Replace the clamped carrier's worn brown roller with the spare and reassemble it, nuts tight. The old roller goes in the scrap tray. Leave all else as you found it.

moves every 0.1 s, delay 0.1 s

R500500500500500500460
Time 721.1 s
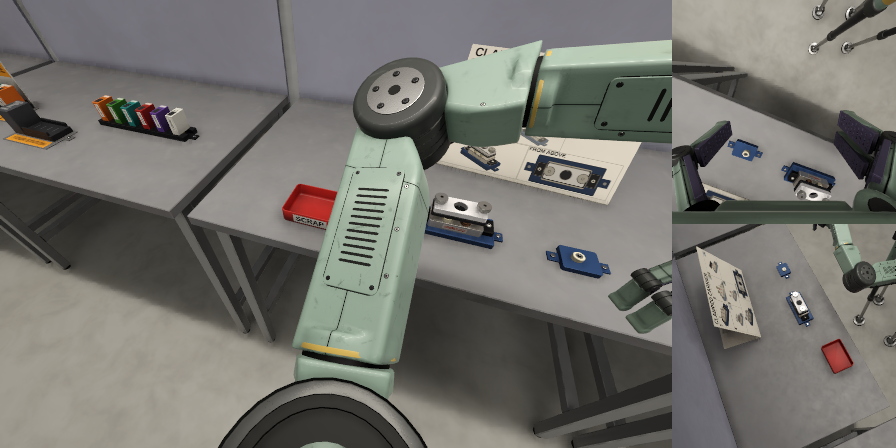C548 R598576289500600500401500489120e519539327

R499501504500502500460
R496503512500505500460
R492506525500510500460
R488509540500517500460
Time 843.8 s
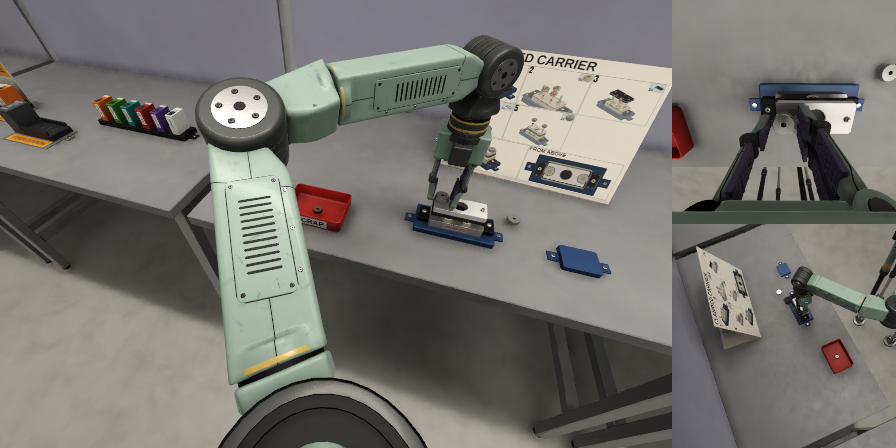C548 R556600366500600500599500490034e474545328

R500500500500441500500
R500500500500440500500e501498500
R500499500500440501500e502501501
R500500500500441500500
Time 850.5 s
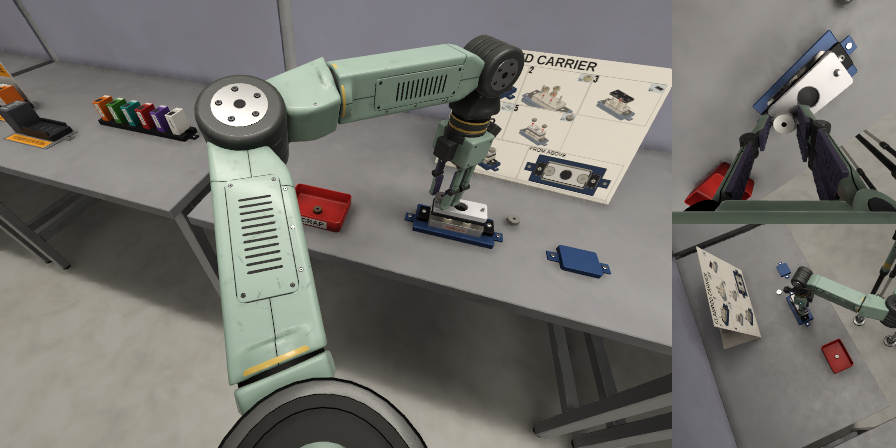C548 R556600365500600500565500424034e474545328

R500500500500441500500e500503501
R500500500500440500500
R500500500500441500500e500501501
R500500500500441500500e500502501
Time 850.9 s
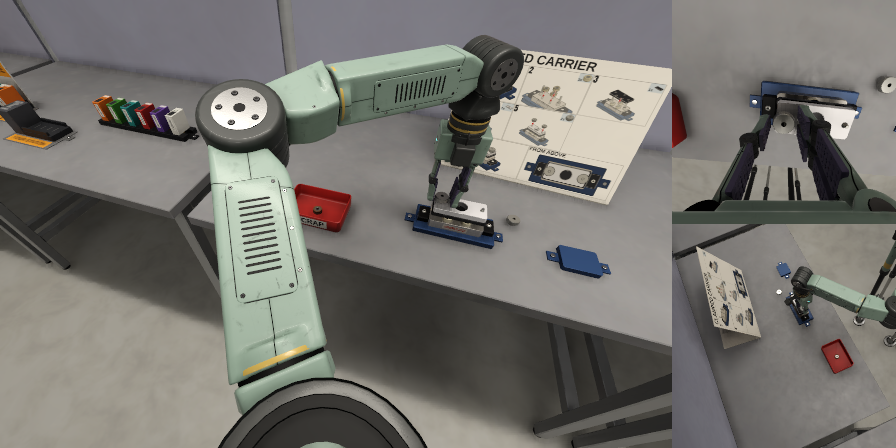C548 R556600366500600500600500500034e474545328

R500500500500440500500e501500500
R500500500500441501500e501502501
R500500500500442500500
R500500500500441500500
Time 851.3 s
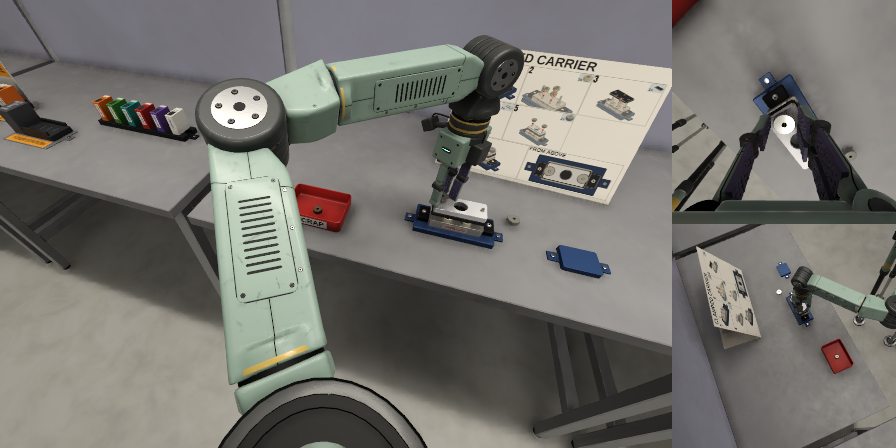C548 R556600365500600500564500577034e474545328

R499500500500444500466
R501499500500461500500
R500500500500480500500
R500500500500493500500
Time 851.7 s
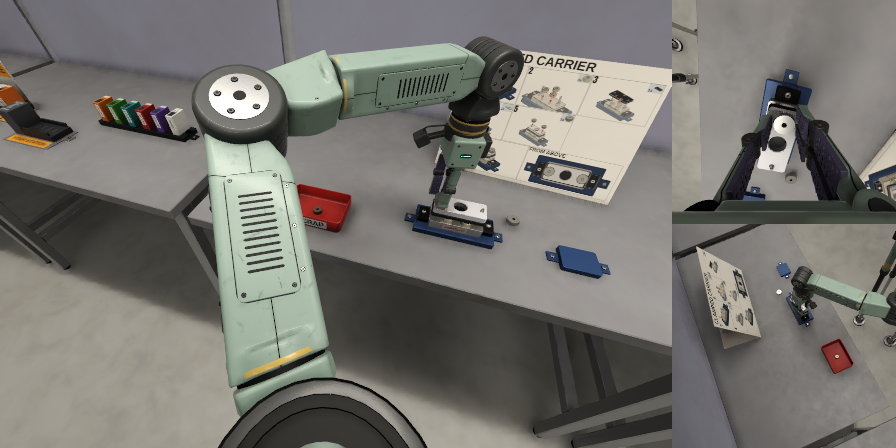C548 R556600366500600500502500600027e475540326

hold
hold
hold
hold
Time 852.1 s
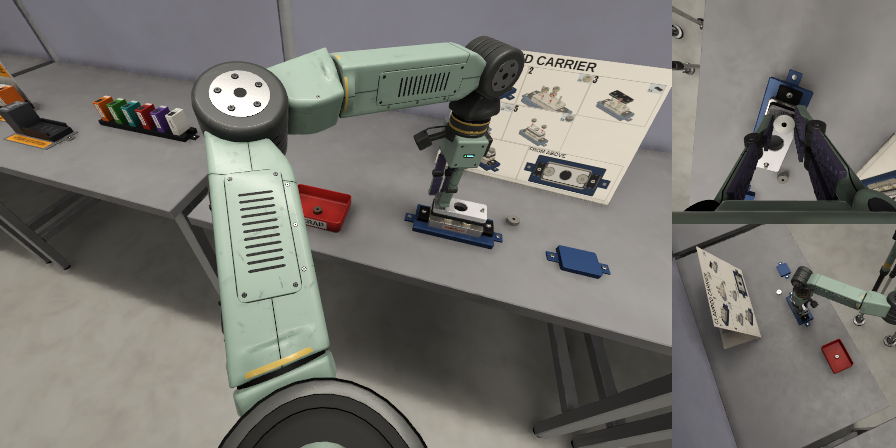C548 R556600365500600500499500600026e475540326

R500501500
hold
hold
R500501500500515500500
R500501500500532500500e497513504
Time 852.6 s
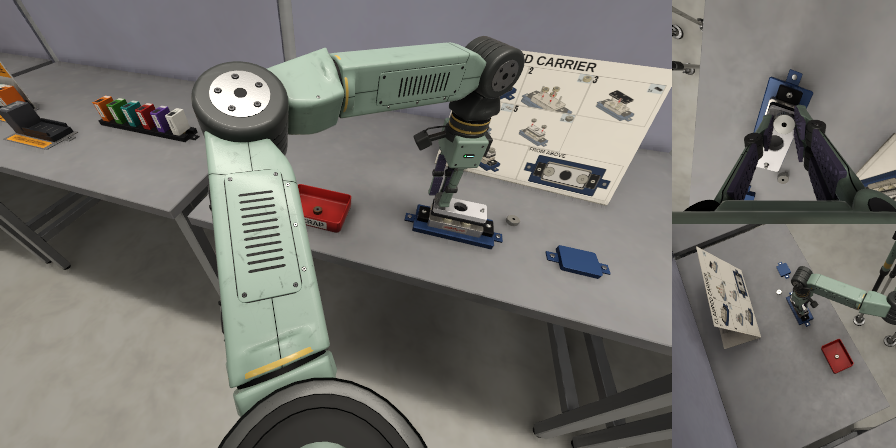C548 R556601366500600500501500600025e475541327

R500501500500546500500
R500501500500555500500
R500501500500558500500
R500501500500560500500
